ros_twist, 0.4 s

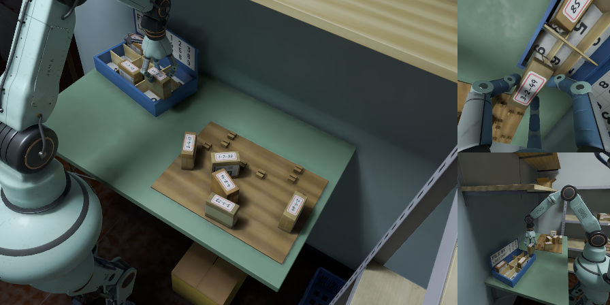R 492 10 162, 0 -1 -100, 99 -16 0, 42, tips 0 -33 147, 23 15 145, -22 15 145. Base. Camera -302 -671 1047, 57 28 -78, 53 -85 8

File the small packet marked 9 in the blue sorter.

twist: {linear: {x: 0.023, y: 0.092, z: -0.026}, angular: {x: 0.01, y: 0.00, z: -0.05}}
gripper: {position: 0.028}
thumb: {thumb_x: 0.000, thumb_y: 0.000, thumb_z: 0.000}
index: {index_x: 0.003, index_y: -0.003, index_z: 0.000}
middle: {middle_x: -0.003, middle_y: -0.001, middle_z: 0.000}
cmd_vel: {linear: {x: 0.000, y: 0.000}, angular: {z: 0.000}}
